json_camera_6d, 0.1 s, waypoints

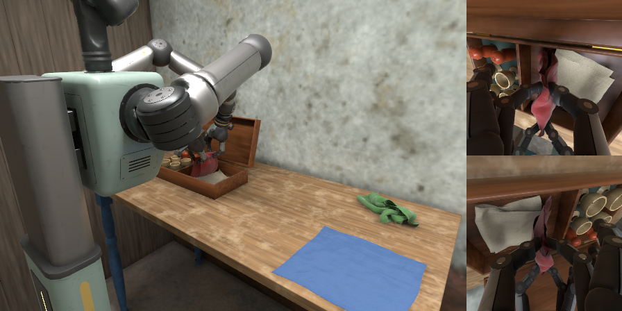R -153 19 1216, -2 65 76, -80 -46 38, 0, tips 0 -11 144, 23 78 145, 0 6 144, -23 77 145. L -90 -8 1286, -26 82 51, 71 52 -47, 0, tips 0 11 143, 23 -77 146, 0 -7 144, -23 -84 143. Base. Camera 520, -2 -95 -32
{"right": {"position": [-0.153, 0.019, 1.216], "rotation": [-0.602, 0.597, -0.530, -0.798, -0.465, 0.383], "gripper": 0.000, "thumb": [0.000, -0.011, 0.144], "index": [0.023, 0.078, 0.145], "middle": [0.000, 0.006, 0.144], "ring": [-0.023, 0.077, 0.145]}, "left": {"position": [-0.090, -0.008, 1.286], "rotation": [0.652, -0.244, 0.718, 0.712, 0.522, -0.469], "gripper": 0.000, "thumb": [0.000, 0.011, 0.143], "index": [0.023, -0.077, 0.146], "middle": [0.000, -0.007, 0.144], "ring": [-0.023, -0.084, 0.143]}, "base": [0.000, 0.000, 0.000]}

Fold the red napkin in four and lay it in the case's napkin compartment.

{"right": {"position": [-0.144, 0.027, 1.212], "rotation": [-0.598, 0.598, -0.534, -0.801, -0.467, 0.374], "gripper": 0.000, "thumb": [0.000, -0.004, 0.141], "index": [0.023, 0.078, 0.146], "middle": [0.000, -0.003, 0.140], "ring": [-0.023, 0.077, 0.146]}, "left": {"position": [-0.082, -0.001, 1.282], "rotation": [0.651, -0.246, 0.718, 0.711, 0.529, -0.464], "gripper": 0.000, "thumb": [0.000, -0.005, 0.135], "index": [0.023, -0.077, 0.146], "middle": [0.000, 0.016, 0.130], "ring": [-0.023, -0.089, 0.140]}, "base": [0.000, 0.000, 0.000]}
